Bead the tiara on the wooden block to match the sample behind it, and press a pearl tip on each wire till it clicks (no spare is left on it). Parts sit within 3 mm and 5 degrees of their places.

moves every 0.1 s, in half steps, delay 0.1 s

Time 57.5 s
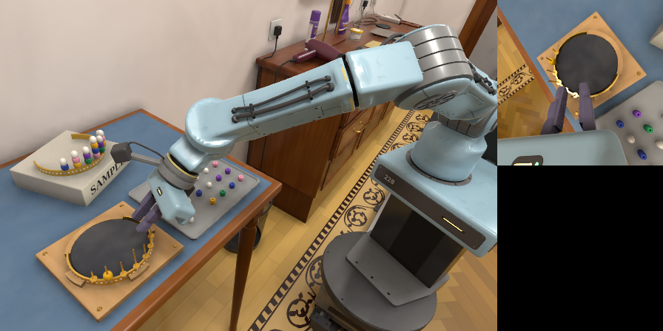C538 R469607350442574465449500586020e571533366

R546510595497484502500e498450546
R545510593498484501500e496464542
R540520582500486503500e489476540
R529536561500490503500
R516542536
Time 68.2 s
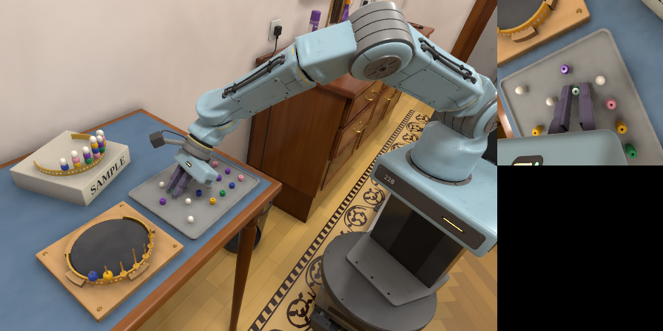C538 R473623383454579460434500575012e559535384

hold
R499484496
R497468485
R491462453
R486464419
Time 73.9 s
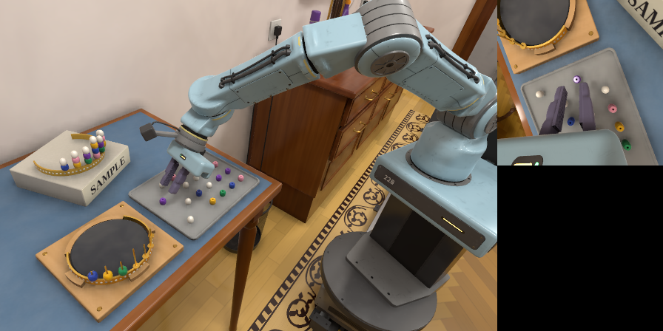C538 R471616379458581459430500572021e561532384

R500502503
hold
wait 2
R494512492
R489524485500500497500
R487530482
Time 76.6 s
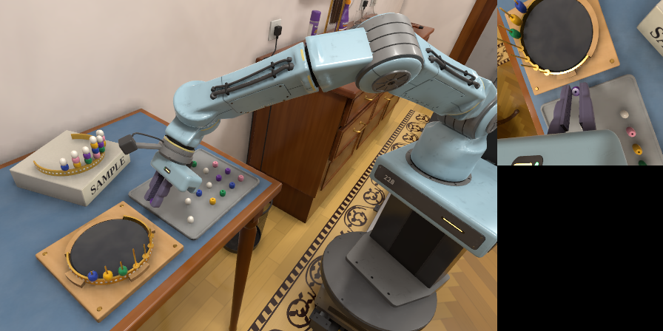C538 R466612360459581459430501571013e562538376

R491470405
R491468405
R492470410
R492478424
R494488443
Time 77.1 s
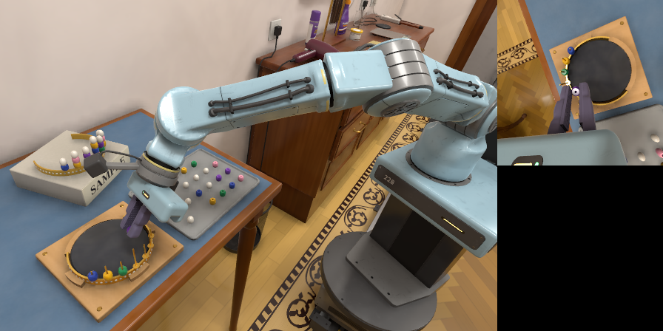C538 R464604335459582459430500571013e564545369

R497500465
R499508486
R498506497
hold
hold
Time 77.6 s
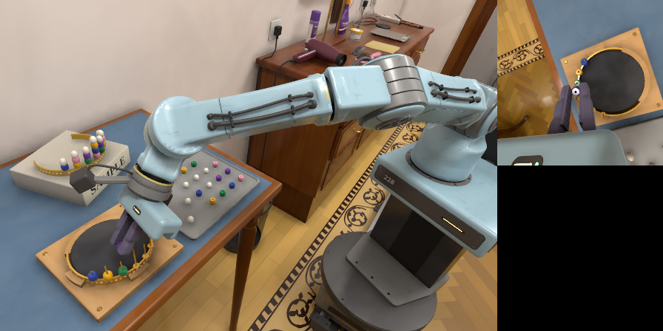C538 R463605331459581459430501571013e563549368

R501502502
hold
hold
hold
R497506492501500502500
R495512486
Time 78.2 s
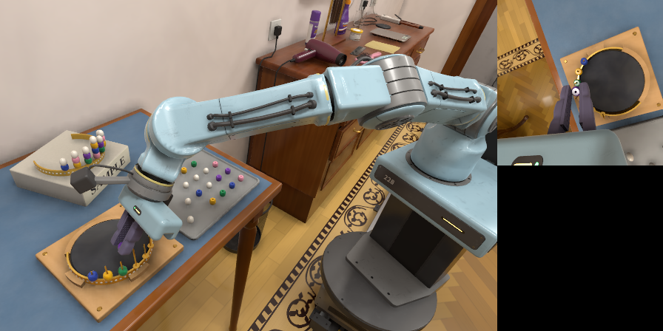C538 R463605330458581459430500571013e563549368

R497516485500500503500
R497514492
R499512496
R498514501
R500516500
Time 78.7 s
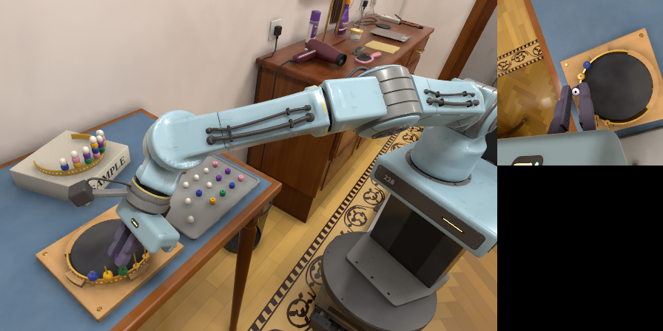C538 R462609328457581459430499571013e562553367

R500522500
R500520500
R500516500
R500508500
hold
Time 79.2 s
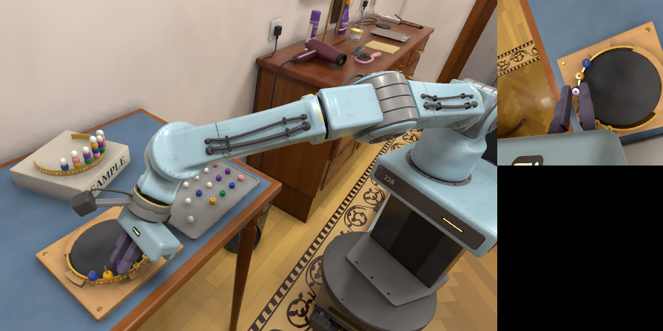C538 R462614328457581459430499571013e562555367

hold
R500500500500500500510
R500500500500500500507
hold
hold
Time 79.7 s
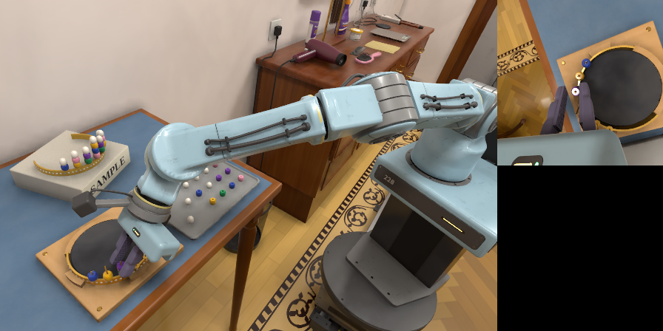C538 R462614328457581459430499571020e562555367

hold
R500492503
R499478506
R501456519500502500500
R504442536500504500500
R511462566498508501500
R517496592498510501500
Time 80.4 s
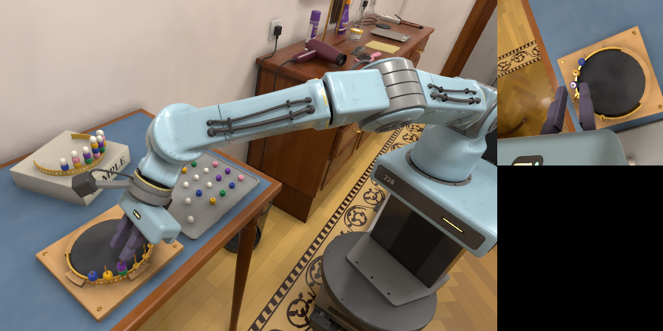C538 R463604334456580460431499573020e565544368

R517518603498510501500
R519520605498512501500
R519520605498512501500
R519520602498510504500
R517522606500510503500
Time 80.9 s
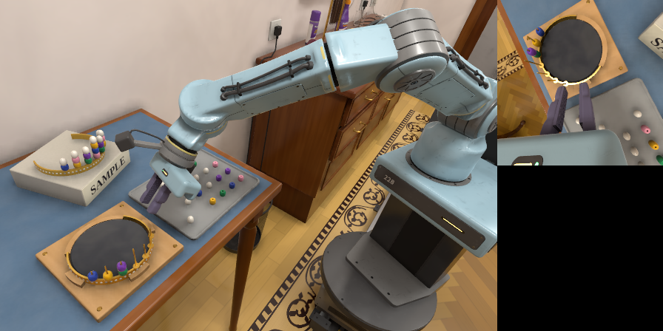C538 R468608362451579463440500580020e566531376

R517522603498512501500e492482533
R519522605498512501500
R517522603500510503500
R515518590500510503500
R512516575498508501500
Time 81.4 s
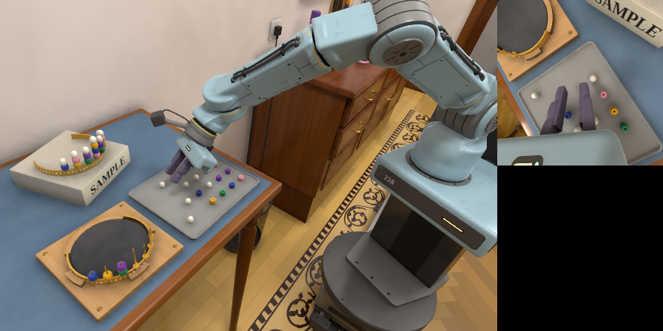C538 R473614390445577467448499585020e563527386

R509510550498506501500
R505506528
R503502510
hold
hold
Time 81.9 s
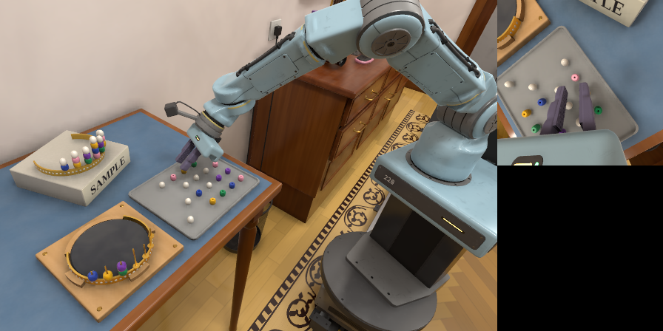C538 R475616400443576469451500587020e562526389

hold
hold
R495508496
R488516494
R484522492500500497500
R485522489
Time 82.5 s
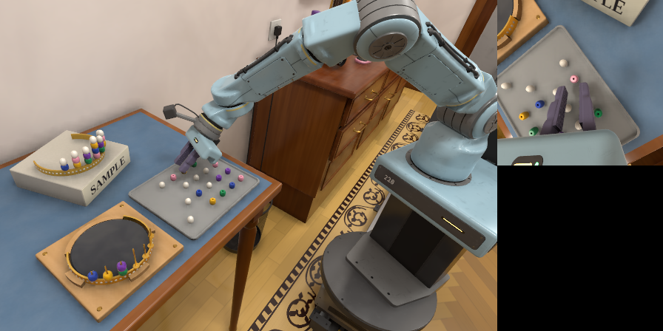C538 R473619399444576469451500587020e560530389

R487522489
R489518491
R491512494
R495508496
hold
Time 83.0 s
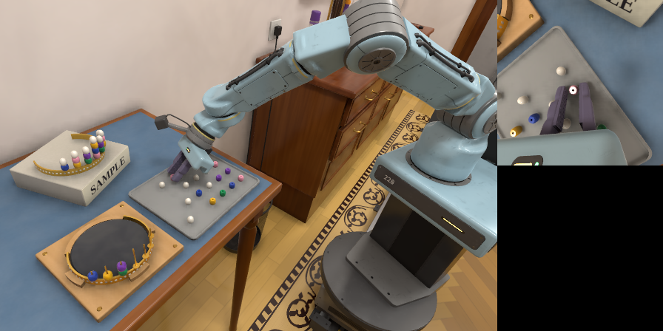C538 R470623397444577469451500587020e558534388

hold
R500500500500500500489
hold
hold
hold
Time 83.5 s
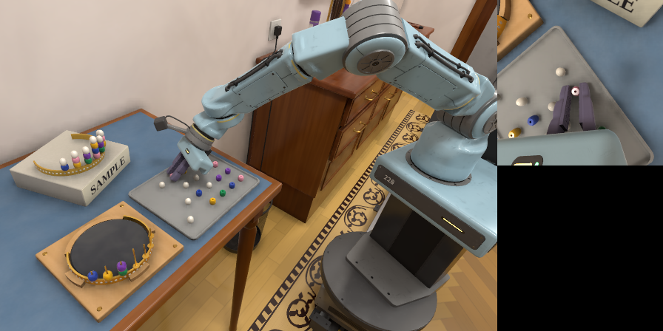C538 R470624397444577469451500587013e558534388

hold
R499500498500500500495
hold
hold
hold
R502486499
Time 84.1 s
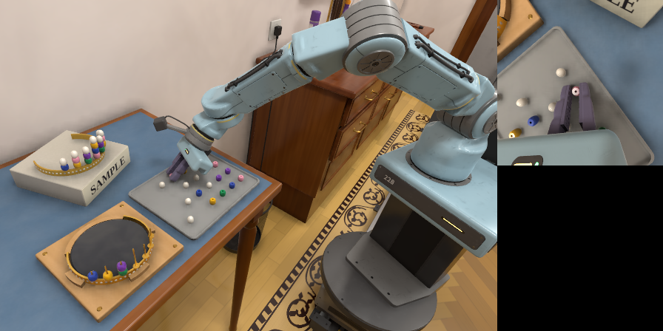C538 R470624396444577469451500587012e558534388

R500474490
R494470460500500500504
R487474431
R486476412
R487476406
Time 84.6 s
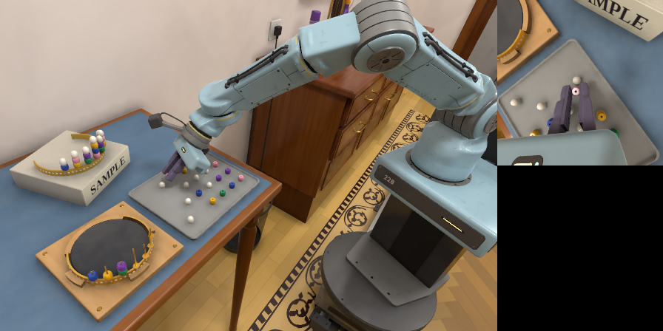C538 R468617386444577469451500587012e562532382

R487478406
R485476407
R484476406
R486476404
R486476404
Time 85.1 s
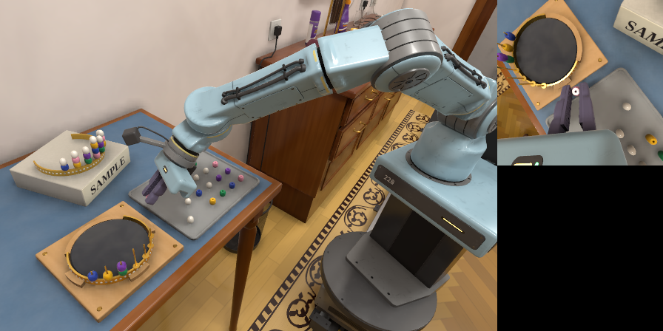C538 R464611360445577469451500587012e566537370

R486476404
R484478406
R486478409
R488484425
R491490440
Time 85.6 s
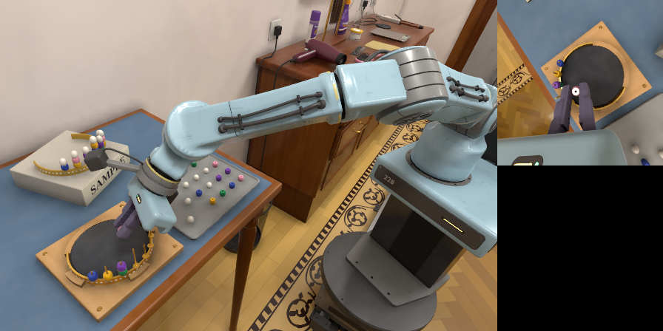C538 R460605335444577469451500587012e567548363

R494502467
R498510487
R498508497
hold
hold
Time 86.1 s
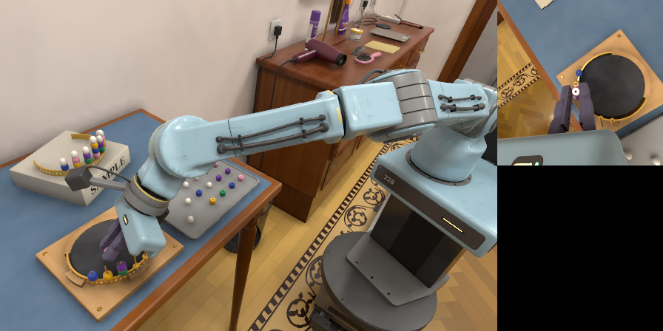C538 R459605329444577469451500587012e566552362

hold
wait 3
R495506494
R492512486501498502500
R493514487
R496512491498500501500
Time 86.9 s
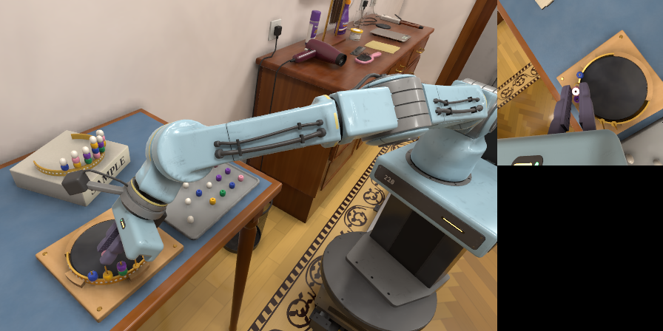C538 R458607327444577469451499587012e565555363

R498512497
R499514498
R502516499
R500520500
R500520500
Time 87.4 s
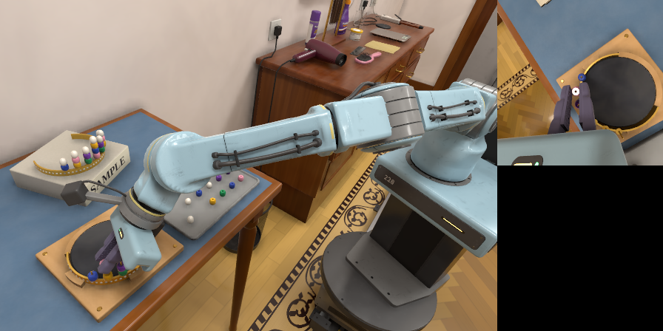C538 R457611326444576468451500587012e564558363

R500516500
hold
R500502500
hold
hold
R500500500500500500510
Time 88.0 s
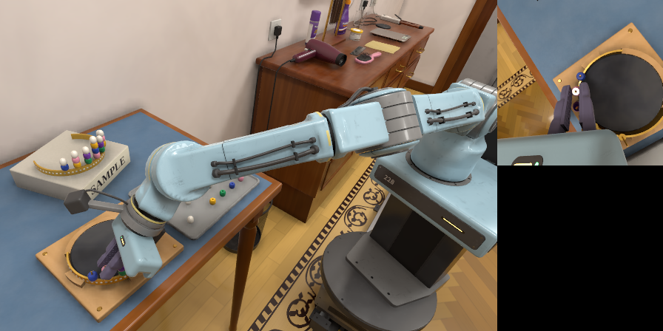C538 R457614326444576468451500587012e564559363

R500500500500500500508
hold
hold
R498496501
R498486504
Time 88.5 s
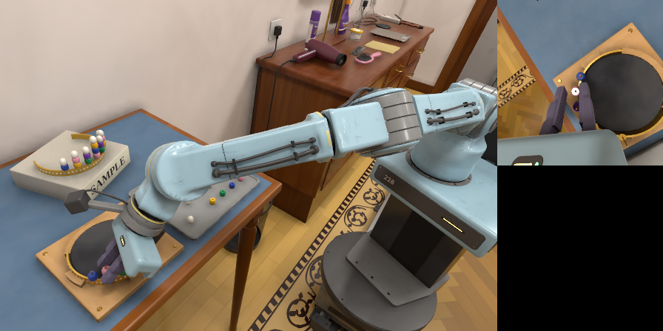C538 R457614326444576468451500587021e564559363

R503468510
R511446519502498499500
R525448534500496497500
R538474556502494496500
R549498571504492495500
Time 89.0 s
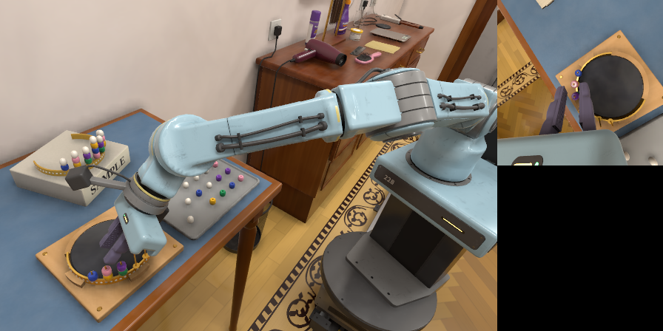C538 R461604332445577467449500586021e568544363

R556510578504490495500
R560514583504490495500
R561518589504490492500e516440526
R560518587504490492500
R561518589505490494500
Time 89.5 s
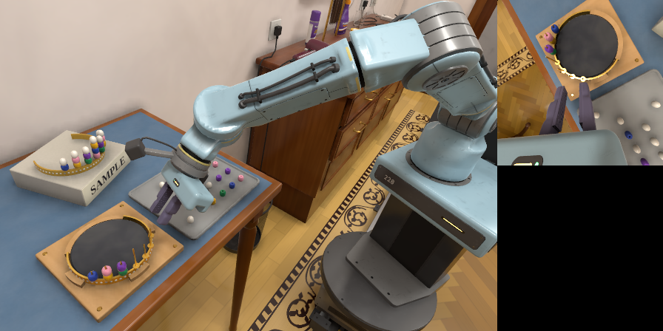C538 R476607354452581466441500581021e573526369

R561516589505490494500
R559516588505490494500
R557516587504490495500
R559516586504490495500
R560516587505490494500
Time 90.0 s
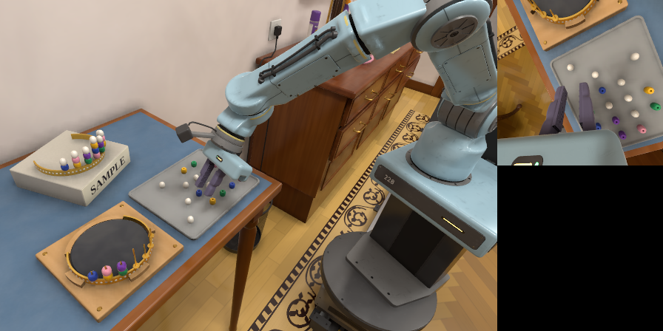C538 R493611378460584465434499575021e575515379

R560516590505490494500e496482532
R559516586505490494500
R551514574504492495500
R542512561504494495500
R526508540
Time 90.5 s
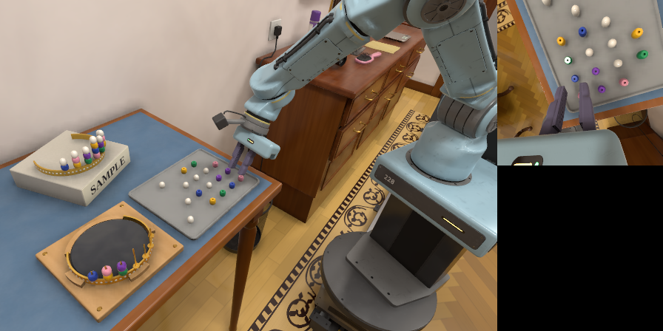C538 R509615399467588465427500569021e573511388

R514504519502498499500
R506502508
hold
hold
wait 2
R496508495
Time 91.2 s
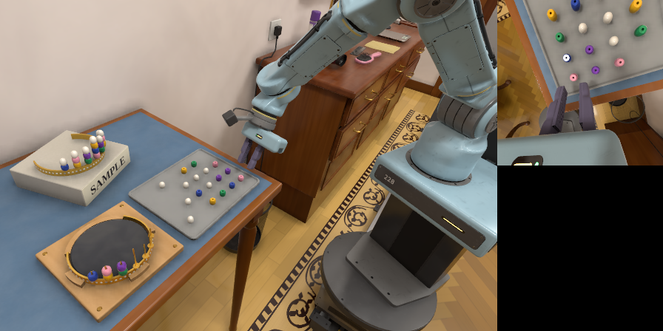C538 R512616403468588465426500568021e573511389

R494518492
R492524489
R493526487
R493524487
R494518492
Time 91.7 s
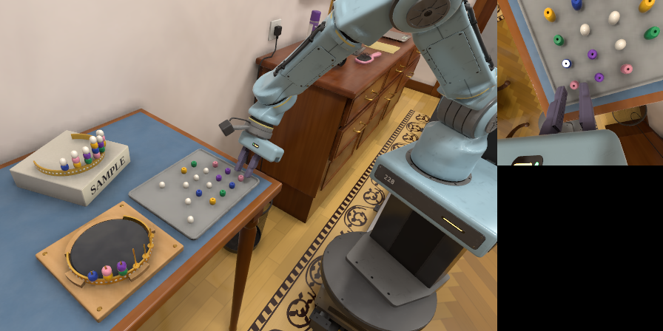C538 R510622401468588465426500568021e570515387

R496514495
R498510497
hold
hold
R500500500500500500488
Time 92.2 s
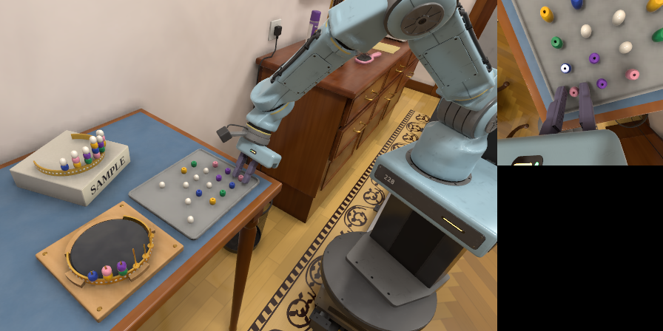C538 R509624400468588465426500568021e569517387

hold
hold
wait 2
R500500500500500500495
hold
hold
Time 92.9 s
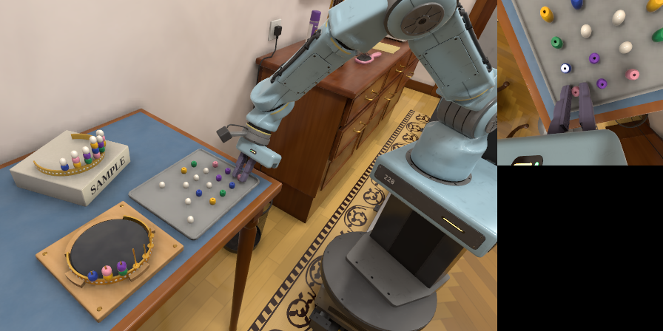C538 R509624400468588465426500568013e569517387

R498484497
R492470486
R475466459
R454470429e514506465
R444472415e510514459
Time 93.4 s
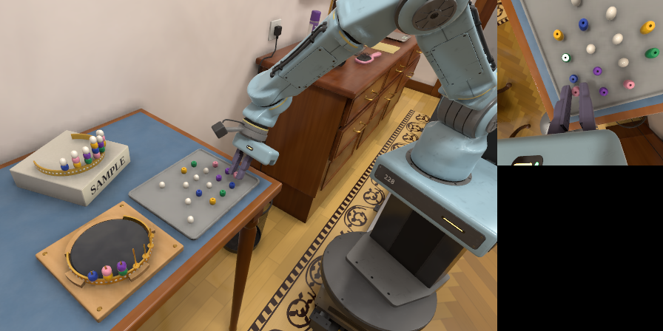C538 R504617391468588465426500568013e572515383

R444472412e506518461
R445472414e504522465
R444474412500500500500
R444472412
R443470410
